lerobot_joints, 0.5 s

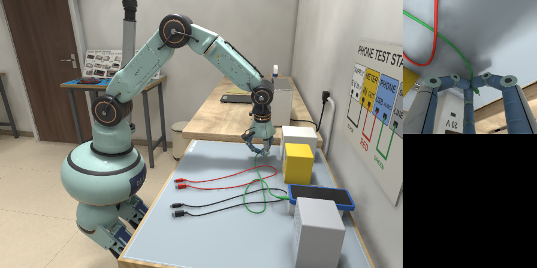R joints -4 29 92 12 46 -115, 524 82 26, 5 17 -98, -35 93 14, 4, tips 0 -9 131, 11 6 133, -9 2 133. Torso joints 214. Base. Camera 510 -870 489, -21 90 -38, 97 22 -2
{"j1.pos": -4.2, "j2.pos": 29.1, "j3.pos": 92.2, "j4.pos": 12.3, "j5.pos": 45.7, "j6.pos": -114.7, "grip.pos": 3, "thumb_x.pos": 0.0, "thumb_y.pos": -8.7, "thumb_z.pos": 131.3, "index_x.pos": 10.8, "index_y.pos": 5.8, "index_z.pos": 132.8, "middle_x.pos": -9.1, "middle_y.pos": 2.4, "middle_z.pos": 132.7, "t1.pos": 214.0, "forward.pos": 0.0, "left.pos": 0.0, "turn_left.pos": 0.0}

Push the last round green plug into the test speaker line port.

{"j1.pos": -4.2, "j2.pos": 28.6, "j3.pos": 92.0, "j4.pos": 12.2, "j5.pos": 46.6, "j6.pos": -114.4, "grip.pos": 0, "thumb_x.pos": 0.0, "thumb_y.pos": -7.3, "thumb_z.pos": 130.6, "index_x.pos": 5.2, "index_y.pos": 3.4, "index_z.pos": 129.0, "middle_x.pos": -3.6, "middle_y.pos": 2.3, "middle_z.pos": 129.8, "t1.pos": 214.0, "forward.pos": 0.0, "left.pos": 0.0, "turn_left.pos": 0.0}
